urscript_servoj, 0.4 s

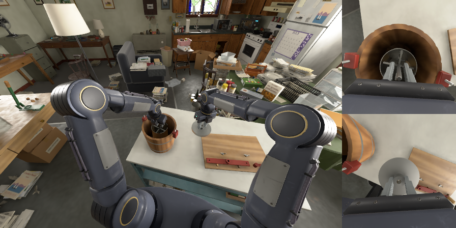R joints -17 42 7 80 -25 68 0, 520 -62 245, 0 0 -100, 56 -83 0, 29. L joints -6 28 -4 104 -28 38 12, 505 206 199, 24 -3 -97, -17 -99 -1, 26. Torso joints 575. Base. Camera 53 20 791, 68 16 -71, 23 -97 0
servoj([-0.2955, 0.7369, 0.1283, 1.3919, -0.4431, 1.1945, 0.0078]) # right
rq_move(187) # right
servoj([-0.1008, 0.4869, -0.0613, 1.8202, -0.4908, 0.6567, 0.2042]) # left
rq_move(195) # left
set_torso([0.575])
set_base([0.000, 0.000, 0.0000])

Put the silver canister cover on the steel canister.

servoj([-0.3214, 0.7454, 0.1318, 1.3685, -0.4383, 1.2167, 0.0266]) # right
rq_move(254) # right
servoj([-0.1226, 0.3799, -0.0245, 1.7547, -0.4412, 0.8348, 0.1557]) # left
